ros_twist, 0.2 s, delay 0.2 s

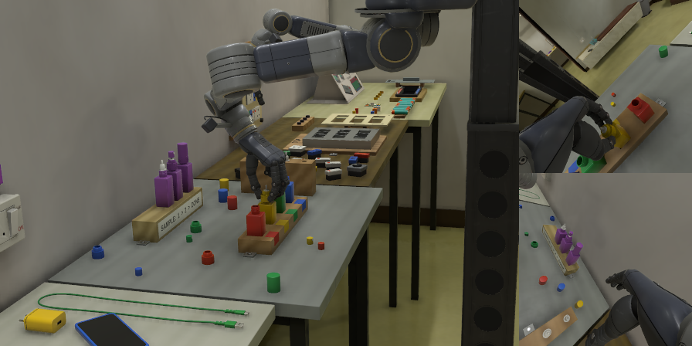R 541 -220 244, 0 0 -100, 88 48 0, 96, tips 15 -12 123, 21 106 124, 4 106 125, -13 107 122, -28 104 102. L 369 121 97, 0 0 -100, 98 -22 0, 17, tips 16 -31 124, 24 -63 125, 5 -63 125, -10 -41 56, -22 -41 51. Base. Camera -116 1641 576, 30 -92 -26, -95 -30 -4

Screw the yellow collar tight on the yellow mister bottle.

right_twist: {linear: {x: -0.001, y: -0.002, z: 0.000}, angular: {x: 0.00, y: 0.00, z: 0.00}}
right_gripper: {position: 0.096}
right_thumb: {thumb_x: 0.000, thumb_y: 0.000, thumb_z: 0.000}
right_index: {index_x: 0.000, index_y: 0.000, index_z: 0.000}
right_middle: {middle_x: 0.000, middle_y: 0.000, middle_z: 0.000}
right_ring: {ring_x: 0.000, ring_y: 0.000, ring_z: 0.000}
right_little: {little_x: 0.000, little_y: 0.000, little_z: 0.000}
left_twist: {linear: {x: -0.001, y: 0.001, z: 0.000}, angular: {x: 0.00, y: 0.01, z: -1.00}}
left_gripper: {position: 0.001}
left_thumb: {thumb_x: -0.012, thumb_y: -0.004, thumb_z: 0.002}
left_index: {index_x: 0.000, index_y: 0.000, index_z: 0.000}
left_middle: {middle_x: 0.000, middle_y: 0.000, middle_z: 0.000}
left_ring: {ring_x: 0.000, ring_y: 0.000, ring_z: 0.000}
left_little: {little_x: 0.000, little_y: 0.000, little_z: 0.000}
cmd_vel: {linear: {x: 0.000, y: 0.000}, angular: {z: 0.00}}
